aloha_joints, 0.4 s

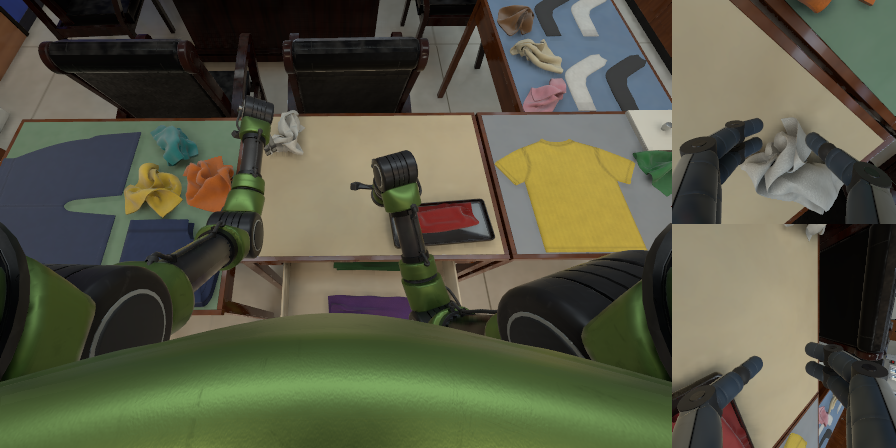R joints -18 -4 123 -2 -113 16, 506 -121 947, 72 0 -70, 70 1 72, 46, tips 0 -32 146, 12 31 147, -12 31 147. L joints -1 26 69 -26 -59 -138, 698 248 852, 6 0 -100, 83 55 5, 46, tips 0 32 145, 12 -31 147, -12 -31 147. Torso joints 659. Base. Head 0 69. Camera 90 0 1638, 36 0 -93, 0 -100 0
[-0.023, 0.455, 1.203, -0.446, -1.035, -2.412, 0.36, 0.000, 0.032, 0.145, 0.012, -0.031, 0.147, -0.012, -0.031, 0.147, -0.308, -0.077, 2.144, -0.037, -1.967, 0.284, 0.36, 0.000, -0.032, 0.146, 0.012, 0.031, 0.147, -0.012, 0.031, 0.147, 0.659, 0.000, 0.000, 0.000, 0.000, 1.198]

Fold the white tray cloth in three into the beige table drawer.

[0.024, 0.489, 1.130, -0.198, -0.925, -2.833, 0.36, 0.000, 0.032, 0.145, 0.012, -0.031, 0.146, -0.012, -0.031, 0.147, -0.308, -0.077, 2.145, -0.037, -1.967, 0.285, 0.36, 0.000, -0.032, 0.146, 0.012, 0.031, 0.147, -0.012, 0.030, 0.147, 0.659, 0.000, 0.000, 0.000, 0.001, 1.198]
